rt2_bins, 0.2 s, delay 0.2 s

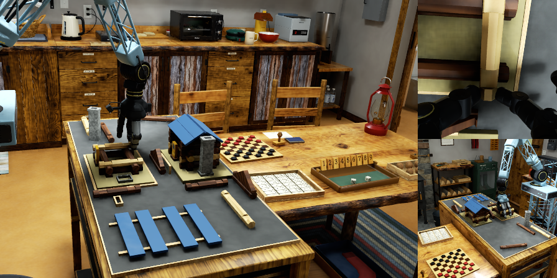R 567 61 941, -3 2 -100, -1 100 2, 17, tips 0 -21 175, 30 94 176, 0 20 177, -30 95 176. Camera 226 -1469 1564, 37 86 -36, 93 -37 7

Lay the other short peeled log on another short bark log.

0 128 128 126 128 128 128 251 128 120 132 128 128 128 128 142 136 128 128 128
